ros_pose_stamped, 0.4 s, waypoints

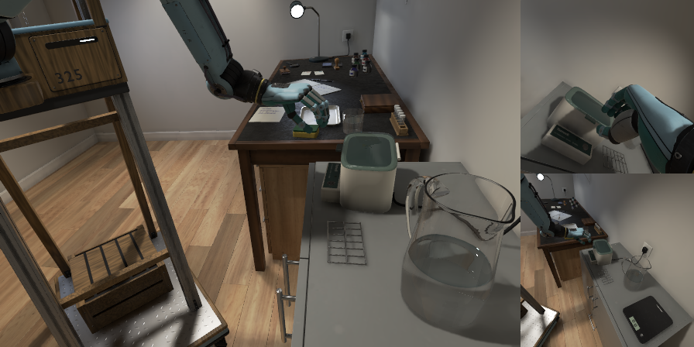R 606 530 181, 41 33 -85, 64 56 53, 24, tips 15 27 125, 21 66 125, 4 66 126, -12 67 122, -28 69 109. Camera 1120 49 459, -74 45 -50, 56 82 -10
pose: {position: {x: 0.6056, y: 0.5296, z: 0.1813}, orientation: {x: 0.400, y: 0.874, z: 0.248, w: 0.124}}
gripper: {position: 0.0243}
thumb: {thumb_x: 0.0150, thumb_y: 0.0269, thumb_z: 0.1248}
index: {index_x: 0.0210, index_y: 0.0662, index_z: 0.1253}
middle: {middle_x: 0.0040, middle_y: 0.0664, middle_z: 0.1255}
ring: {ring_x: -0.0124, ring_y: 0.0669, ring_z: 0.1217}
little: {little_x: -0.0276, little_y: 0.0688, little_z: 0.1089}

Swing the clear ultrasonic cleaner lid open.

pose: {position: {x: 0.6121, y: 0.5373, z: 0.1526}, orientation: {x: 0.397, y: 0.840, z: 0.332, w: 0.163}}
gripper: {position: 0.0246}
index: {index_x: 0.0210, index_y: 0.0663, index_z: 0.1254}
middle: {middle_x: 0.0041, middle_y: 0.0667, middle_z: 0.1253}
ring: {ring_x: -0.0125, ring_y: 0.0670, ring_z: 0.1217}
little: {little_x: -0.0275, little_y: 0.0686, little_z: 0.1089}
